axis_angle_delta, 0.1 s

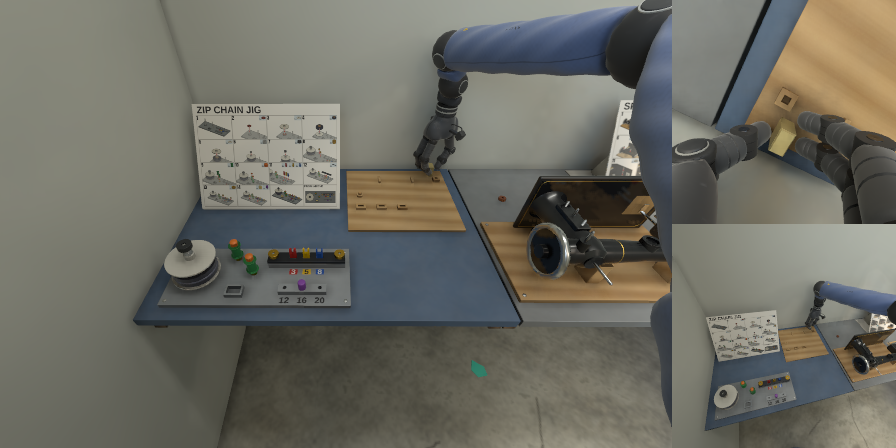R 979 -412 49, 0 0 -100, -34 94 0, 26, tips 0 -25 177, 15 23 178, -15 24 178. Base. Head -5 43. Camera 140 -13 594, 73 -6 -68, -9 -100 0

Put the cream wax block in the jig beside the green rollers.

position: 0.0 0.0 0.0; gripper: 1.9; thumb: 0.0 0.5 0.0; index: 0.0 -0.5 0.0; middle: 0.0 -0.3 0.0
base: 0.0 0.0 0.0
head: 0.0 0.1
